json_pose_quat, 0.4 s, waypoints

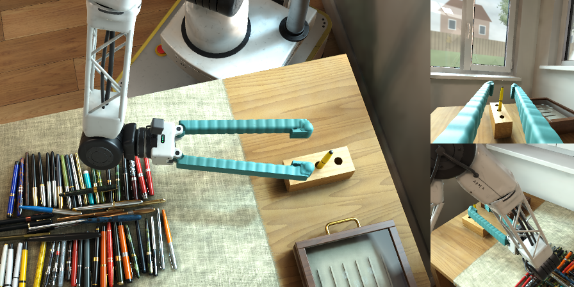R 438 434 907, -50 87 -3, 87 50 -5, 61. Camera 954 530 2110, -33 -20 -92, -52 85 1
{"arm": {"position": [0.438, 0.434, 0.907], "rotation": [0.609, -0.374, -0.614, -0.334], "gripper": 0.061}}

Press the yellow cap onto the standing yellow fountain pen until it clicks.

{"arm": {"position": [0.446, 0.418, 0.931], "rotation": [0.611, -0.372, -0.613, -0.334]}}
